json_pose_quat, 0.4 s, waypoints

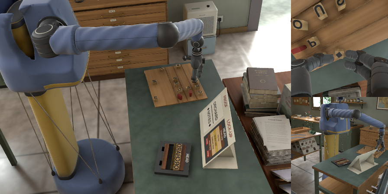R 822 30 48, 0 0 -100, 34 94 0, 26, tips 0 -25 158, 15 23 160, -15 23 160. Camera 592 -1601 1289, -5 77 -64, 100 0 -7
{"arm": {"position": [0.822, 0.030, 0.048], "rotation": [0.002, 0.172, 0.985, 0.000], "gripper": 0.026, "thumb": [0.000, -0.025, 0.158], "index": [0.015, 0.023, 0.160], "middle": [-0.015, 0.023, 0.160]}}

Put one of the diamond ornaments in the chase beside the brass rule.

{"arm": {"position": [0.822, 0.029, 0.040], "rotation": [0.002, 0.168, 0.986, 0.001], "thumb": [0.000, -0.026, 0.159], "index": [0.015, 0.022, 0.160]}}
